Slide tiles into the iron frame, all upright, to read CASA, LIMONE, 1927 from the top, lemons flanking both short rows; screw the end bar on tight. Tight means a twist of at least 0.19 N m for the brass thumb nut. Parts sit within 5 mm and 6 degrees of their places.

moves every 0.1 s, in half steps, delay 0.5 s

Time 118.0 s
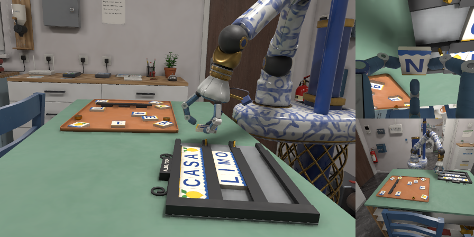C514 R521555434473596503440486421044t500467634i527516633m478513630e592451475

R500502500
R498516502498498496500
R498528502498496492500
R498530500
R500524498498498498500
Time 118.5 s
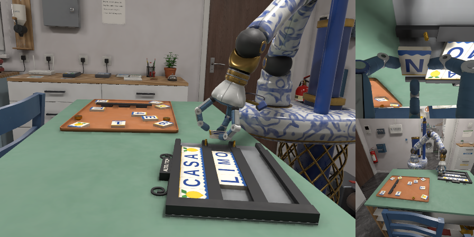C514 R527556428471596501449485415044t500467634i527516633m478513630e596452474

R502518500
R500512502t500504499i497496499
R500504500t500501500i499499500
R500496500t500499501i500500501
R500492500496500498500t500498502i501500502m499501500
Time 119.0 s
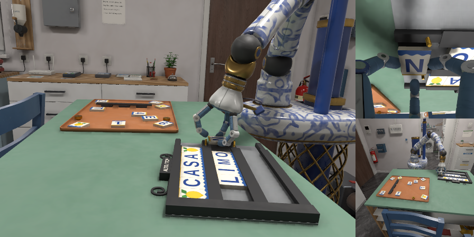C514 R527561428474597500450486414044t500467634i527516633m478513630e593454472

R502488500492502498500i502501503m498501500
R500486502486502498500t500498503i502501503m497502500
R500486502480502498500t500496505i505503507m493504507
R500490504478502496500t500498504i504502504m491505510
R498492500480502496500m492505509
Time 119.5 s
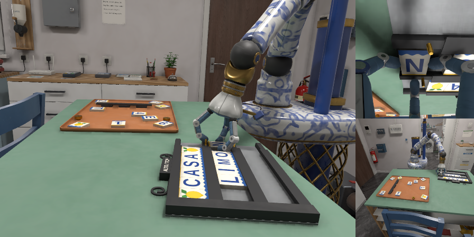C514 R527564428474597499451486414045t500466635i528517634m478513630e592454472

R498494482488500496500t500500501
R499498460m498501502
R499500436t500500499
R497500422t500501498
R499500428
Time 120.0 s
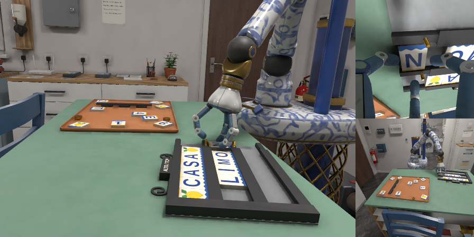C514 R527561428476596487449477417055t500462639i532519640m473515634e588448479

R499500444t500500499
R501500468t500499501
hold
hold
Rt500500501
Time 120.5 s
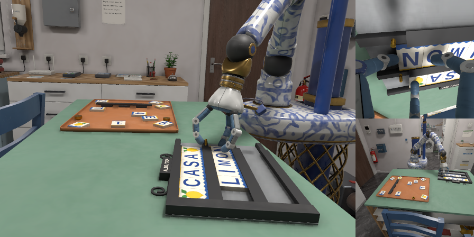C514 R527560417479596481448473419062t500461641i533520641m467519641e586453474

R500498498t500502499i499499497m501499497
R500486498t500505500i495497499m505497499
R498472502498504500500t500511497i488493496m512493496e512490506
R490462520498518494500t500516495i482489494m518490494
R479462542496534488500t500512495i485491494
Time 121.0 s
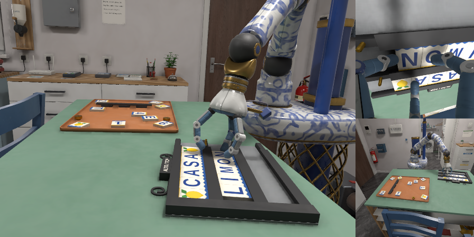C514 R527560408479596481448473419062t500461640i533520641m467519641e586457471

R465480565494556480500t500492501i509505501m491505501
R457498583494572474500t500488503i514508504
R454506589498578474500
R454506591500580474500t500497500
R454504591500582474500
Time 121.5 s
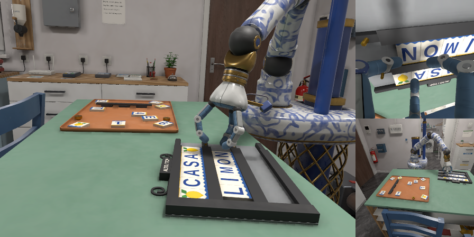C514 R526555409480596481443473422040t500471638i523514637m477513637e588455472

R452502591502582476500e468512501
R452502591506580478500
R454500589508580478500
R454500589510580480500t500499500
R452498591514580482500
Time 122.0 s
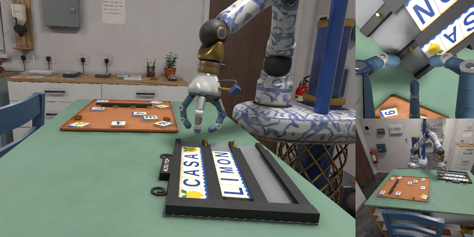C514 R515553431491599487404488475056t500464639i531518639m469518638e581452477

R454498589516580482500
R452496589518580482500e448538499
R452496591520580484500e444542503
R454498589522578486500e442544511
R454500591524580488500e438548517
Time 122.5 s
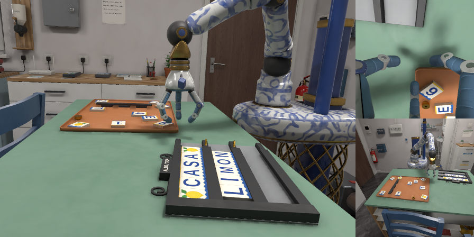C514 R502553456505600494414507551057t500464638i532518639m468518638e570456478

R454504587524576490500e436552521
R465518569522560492500
R475528550516544494500
R488520526508522498500
R496508510504506500500
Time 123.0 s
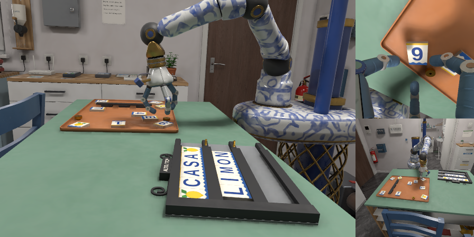C514 R489552481519598502475502597057t500463638i532518639m468518638e555466479

hold
hold
R498514502
R498530504500498500500
R498532502
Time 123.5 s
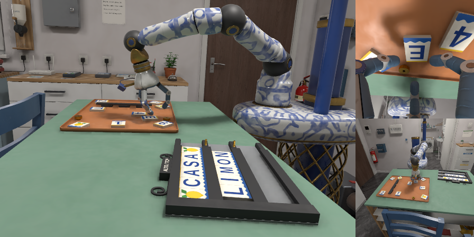C514 R481557497529596507524486596057t500463638i532518639m468518638e542478484

R500524500t500502499i498499497m503499497
R502516500t500505494i496498494m505498494
R502512502i497498495
R502510502t500503497i501501500m504498497
R502510502t500499503i499499500m500499500
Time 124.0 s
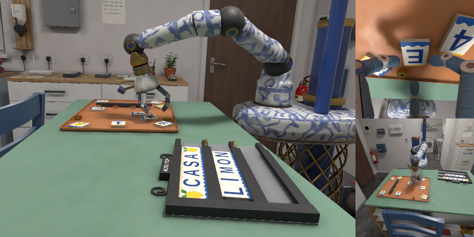C514 R481560498528596508525485596057t500463638i532518639m468518638e541479484

Rt500501504i497497500m503498500
R504506502t500502502m503498500
R504500502t500504499i495495498m505497497
R504488500498498498500t500505496i495495498m504497497
R512466486494484500500t500506495i494495498m503498498
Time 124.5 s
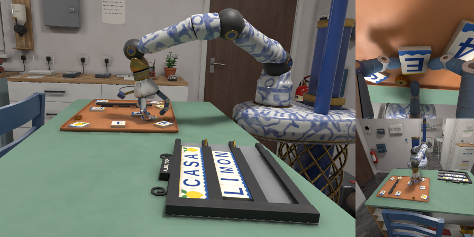C514 R480564498528596508524485596049t500467633i527517633m473516633e541481483

R523448468488464504500t500505496
R535458449484444508500
R543478437482428510500e566446473
R547492431484420510500t500503499i495493497e570452473
R547498429486418512500e566454483
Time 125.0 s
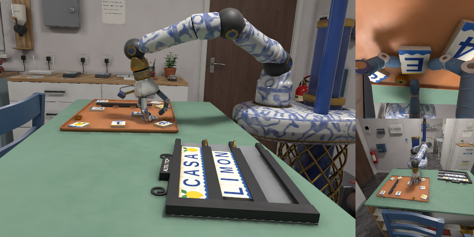C514 R481563498528596508524485596044t500467636i526517633m477513631e541480483

R547502429488418512500e564458489
R549502429490416512500
R547502431494418512500
R545502431496420512500
R547500429498418512500
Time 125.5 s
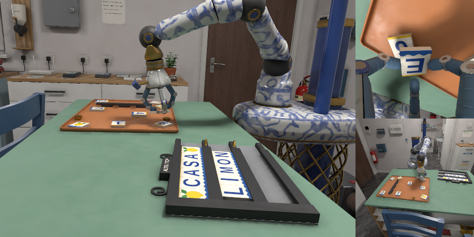C514 R490555484516598506469499595042t500468633i526518634m479512630e557465478

R547496429500416512500
R547494431504418512500i496492496e548482499
R547496431506420512500e548488495
R549498429508418514500
R547496429510418514500
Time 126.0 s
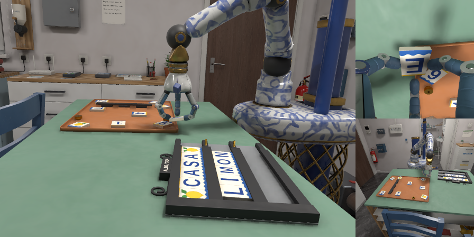C514 R503556465500600505411498545043t500467633i526517634m479512630e573455477

R547498431514420514500
R545500433516424514500
R537506443514438512500
R525510460510456508500
R512508480506476504500
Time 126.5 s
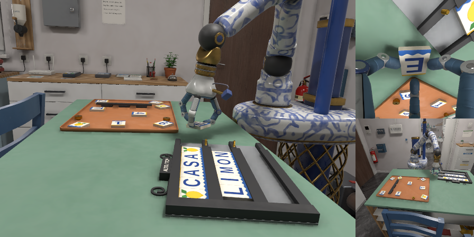C514 R514555447486599503404487476043t500467634i526516634m479512630e586450477

hold
hold
hold
hold
R500516502484496494500
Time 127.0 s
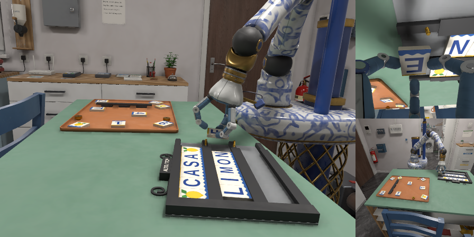C514 R526556429471596501446485417043t500467634i527516633m479512630e594451475

R502530502472492489500
R500528502480494494500
R500524500
R500518500
R500510502t500503499i496495497
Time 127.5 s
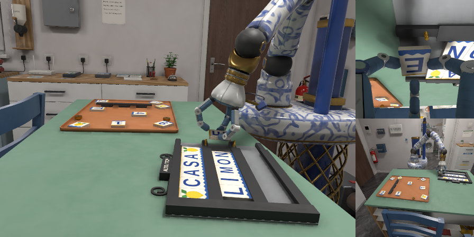C514 R527557428471596499449484415043t500467634i527516633m479512630e594451475

Rt500501500i499498499
R500498500t500499501i500500501
R500492500498500498500i501501502m499501500
R500488500496502498500t500498503i502501503m498501500
R500488502494502498500t500497504i502501504m497502500
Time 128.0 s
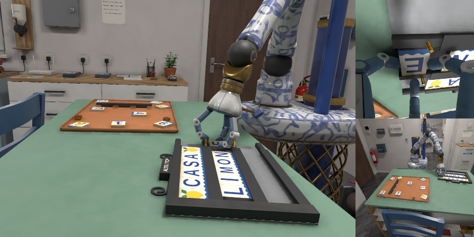C514 R527564428475596488452477416043t500467634i527516633m479512630e587449478

R500490502492502498500t500495506i506503507m490506509
R498490502492504496500t500497504i504502505m490506510
R498492500492504496500t500497503i503501502
R500496486t500500501m496502504
R499498468t500499501m498501501
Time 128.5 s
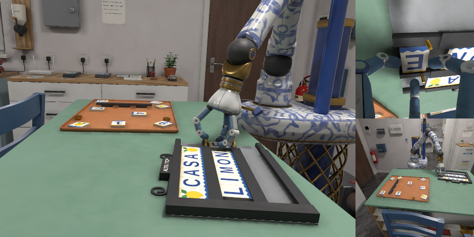C514 R527562428476596486451476417046t500465635i529517636m478513630e587449479

R499500450e507522470
R499500442t500501498e509528466
R501500446e505526470
R499500456e502522478
R500500474
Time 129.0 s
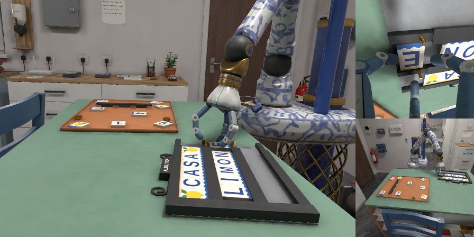C514 R527560427478596481448472419061t500461641i533519641m467519640e584447482

R500500490t500501500
hold
Rt500502501
R500498500498500500500t500504499i499499498m502499498
R500486500t500506500i495497499m505497499
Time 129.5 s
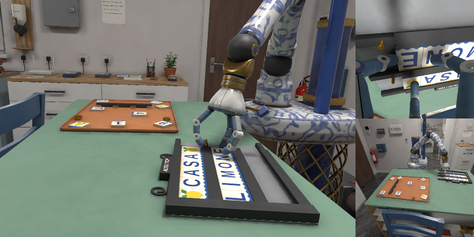C514 R527560413479596481448473419062t500461639i533519641m466519641e586453474

R498472502t500512497i488493496m512493496
R492462522500498502500t500517495i483490494m517490494
R485462552502494502500t500513495i485491494m515492494
R475474582502488502500t500493501i509505501m492505501
R468492603504484502500
R464500611506484502500
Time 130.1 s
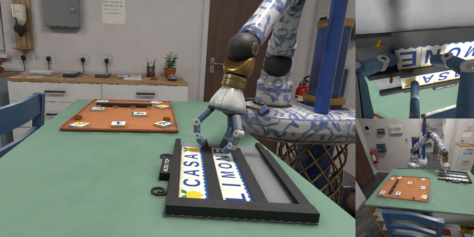C514 R527559413479596481448472419060t500460640i532519639m468518640e586453474

R466500611506484504500t500496499
R466500613504484504500t500499499
R464500613504484502500e479478556
R464500613506484502500e481482552
R466500611506484504500
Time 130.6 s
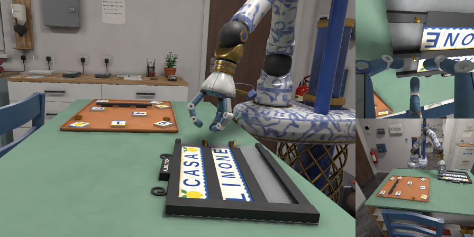C514 R521552429478596480456472415045t500468638i526515637m475515637e583444486

R466500611506484504500t500499501
R464502613506484502500
R464502611506484502500
R464500611506484504500
R466500611504484504500
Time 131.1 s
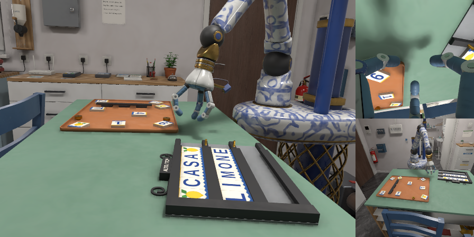C514 R512552457478595480470474408057t500464638i532518638m469518638e576436503

R466502613504484502500
R464502613506484502500
R464502611506484504500e477508536
R464500611504484504500
R464500611506484504500
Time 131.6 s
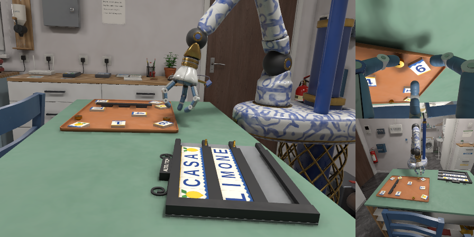C514 R501552491477596481487478403058t500463639i532518638m469518638e570434518

R464502613506484504500
R466506609504486504500
R472518590504488504500
R481528562504490502500
R489520532
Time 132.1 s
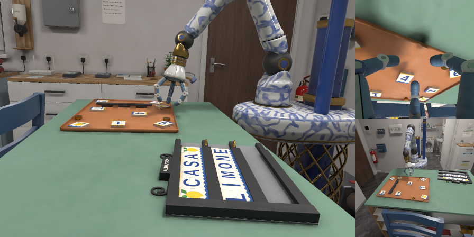C514 R492552519478596481501481402058t500463639i532518638m469518638e563436531

R498506510
hold
hold
hold
hold
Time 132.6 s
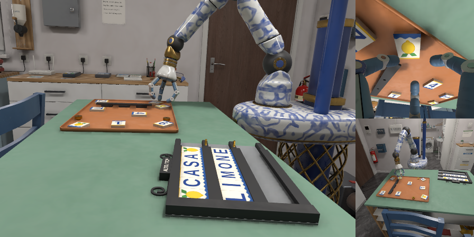C514 R483556548478596481516485403058t500463639i532518638m469518638e555441542

R498516502
R498530504500502502500
R500530502
R502524500t500502498i497498497m502499497
R500516500500500500500t500506494i495497494m504498494
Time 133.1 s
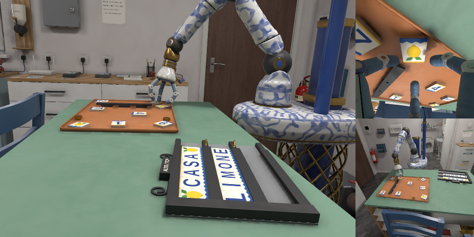C514 R483557549478596482516485402058t500463639i532518638m469518638e554442543

R500510498m504498495
R498510498i496497497m504498497
R498508498t500500503i500498501m501499501e492504494
Rt500501503i498496500m503498500
R500502498
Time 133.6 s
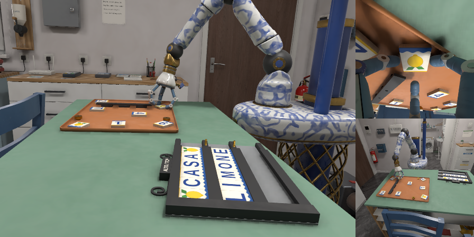C514 R482563550476596482516486402055t500464637i531518637m470518637e551444545

R500496498t500503500i495494497m505497497
R502486494t500505497
R510464476500504500500
R523450456500508500500
R537460429500512498500
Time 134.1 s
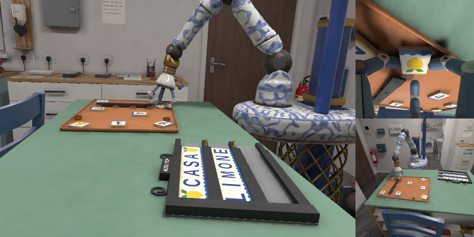C514 R482564550477596482515486402047t500467635i527517633m474515634e550445544

R548480409500514498500
R552492399500516498500
R552496399500516498500
R552498399500516498500i496493498
R552500401500516498500
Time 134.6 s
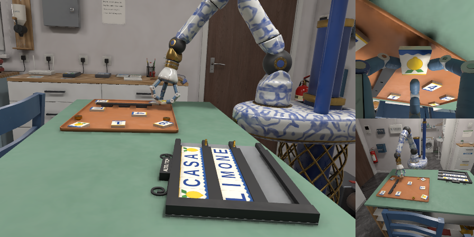C514 R486556543476596483511486402043t500467634i526517633m478513631e556440540

R552500399500516498500
R550500399500516498500
R550500399500516500500
R552500399500516500500
R552498399500516498500e543504441
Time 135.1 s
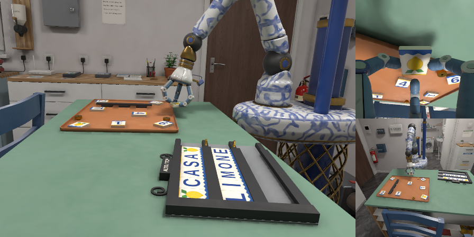C514 R500555515475596487496486401043t500467634i526517633m478513631e568433527

R552500399500516498500
R552500397498516500500
R552500399498516500500
R552498399500516500500
R552500397500516500500
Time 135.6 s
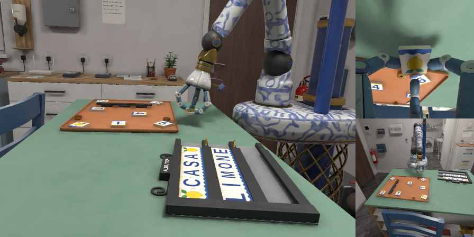C514 R514555488473596492481487403044t500467634i527517634m478513631e579432513

R552500399498516502500
R552500399498516502500e551530443
R552500399500516500500
R550500401500516500500
R539506425498512502500
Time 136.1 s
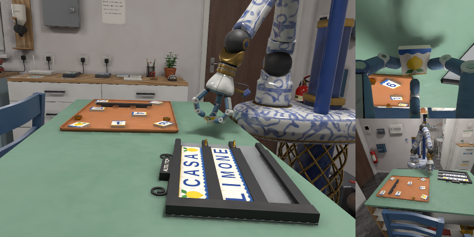C514 R527555463473596496467487406043t500467634i527517634m478513631e591436497

R527510446498508502500
R512506472498504500500
R504502490
hold
hold
